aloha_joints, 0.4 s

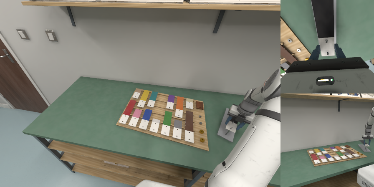R joints 32 35 98 0 47 -4, 535 -292 86, 0 0 -100, -46 -89 0, 49. Torso joints 507. Base. Camera 7 166 698, 75 15 -65, 19 -98 0
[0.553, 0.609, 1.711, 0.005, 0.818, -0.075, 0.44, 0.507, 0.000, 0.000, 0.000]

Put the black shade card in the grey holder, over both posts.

[0.553, 0.643, 1.722, 0.005, 0.772, -0.075, 0.34, 0.507, 0.000, 0.000, 0.000]
